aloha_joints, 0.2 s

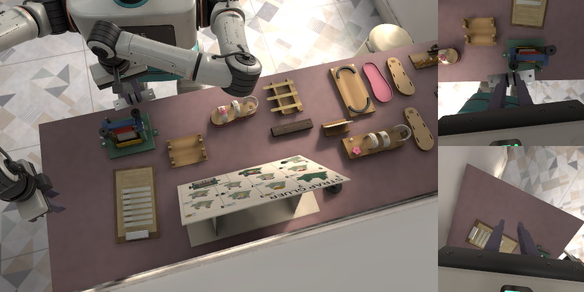R joints 122 28 -121 67 -59 89 95, 560 -229 163, 0 0 -100, -89 -45 0, 34. L joints 110 6 -76 108 -66 99 -56, 273 -32 178, -1 1 -100, 30 -95 -1, 22. Torso joints 230. Base. Camera 727 152 999, -33 6 -94, 8 100 4
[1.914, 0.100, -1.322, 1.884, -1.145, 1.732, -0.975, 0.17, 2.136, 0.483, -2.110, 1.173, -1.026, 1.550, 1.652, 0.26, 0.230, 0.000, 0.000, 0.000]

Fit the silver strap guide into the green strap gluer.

[1.910, -0.040, -1.326, 1.768, -1.189, 1.714, -1.062, 0.13, 2.136, 0.483, -2.110, 1.173, -1.026, 1.550, 1.652, 0.26, 0.230, 0.000, 0.000, 0.000]
